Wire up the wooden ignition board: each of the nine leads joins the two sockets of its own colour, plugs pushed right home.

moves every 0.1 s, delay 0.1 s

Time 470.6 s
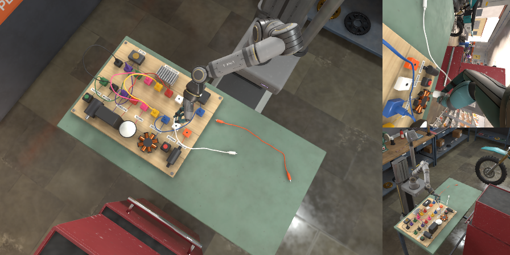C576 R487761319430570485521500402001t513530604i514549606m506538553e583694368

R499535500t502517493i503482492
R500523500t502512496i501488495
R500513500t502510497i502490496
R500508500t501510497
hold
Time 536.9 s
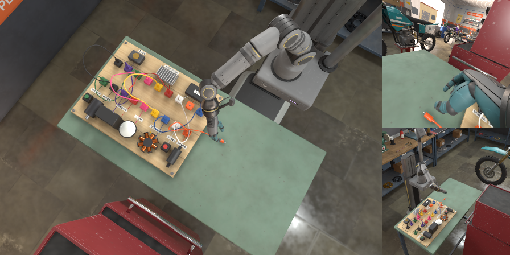C576 R533763303548586483466500406017t513519604i513560606m506537563e578694375

R505514501495498482500
R503509500497498488500
hold
hold
hold
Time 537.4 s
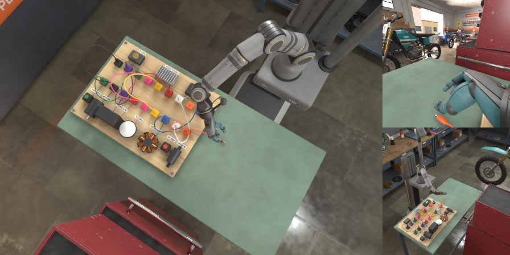C576 R536767303566572479469500405017t513519604i513560606m506537563e570701375

R500500500
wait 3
R500508501500505500500
R500517502500509500500
R499529504500515500500
R499537505500518500500
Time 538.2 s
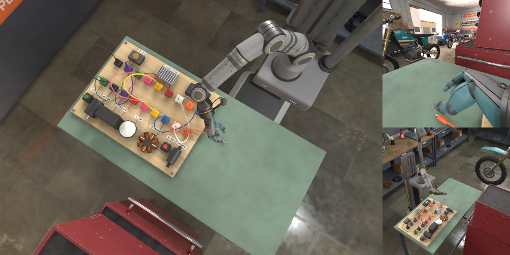C576 R536769303566572476466500406017t513519604i513560606m506537563e570700375

R499541505500520500500
R500542504500518500500
R500538503500513500500
R500532502
R500525501
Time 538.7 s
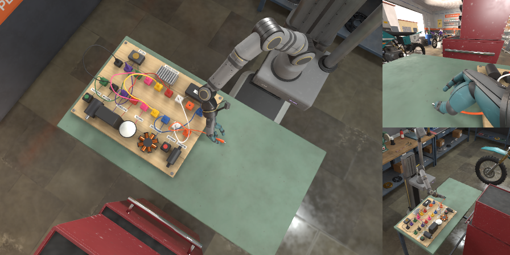C576 R535784304559571461445500416017t513519604i513560606m506537563e569701378

R500518500
R500511500
hold
hold
hold
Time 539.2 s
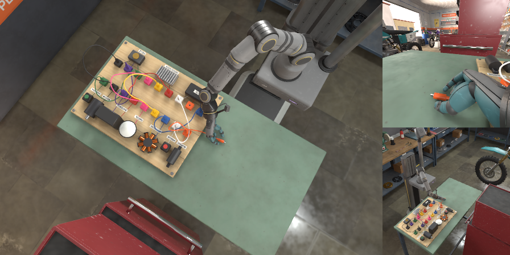C576 R535792304558571460443500418017t513519604i513560606m506537563e566705378

hold
R499502500
R499504500t500502500i500496499
R499505500t500504500i500494500
hold
Rt499504500i500495500
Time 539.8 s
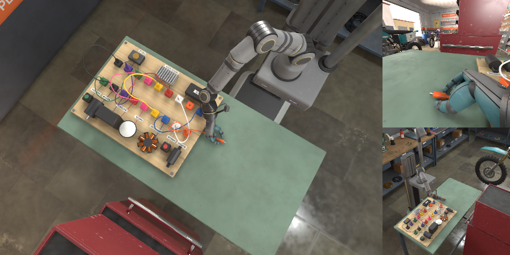C576 R535793304558571460443500418013t514521604i513556606m506537563e565705378

Rt499504500i500494500
R501502500501500500500t499504500i500493499
Rt499504500i500492499
Rt499504500i500492499
Rt499505500
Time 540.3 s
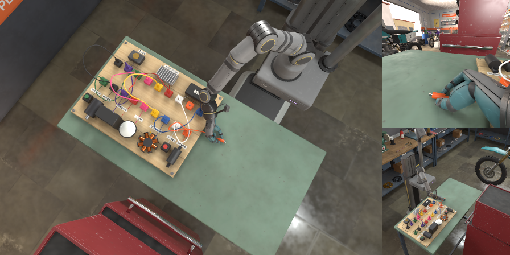C576 R535793304557571460443500418005t514525605i513549606m506537563e565705378

Rt499504499
Rt500511496i502489495m500500498
Rt501518493i504482492m500500497
Rt501520492i504481491
Rt501520492m500500497
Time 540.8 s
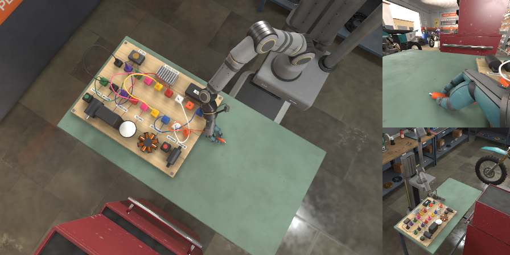C576 R535793304557572460443500418002t514527604i513547605m506537560e565705378

Ri504481491
Rm500500497
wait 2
R500497500m500500498
R500491500
R500481500
R500472500501498502500t500514496i502487495m500500498
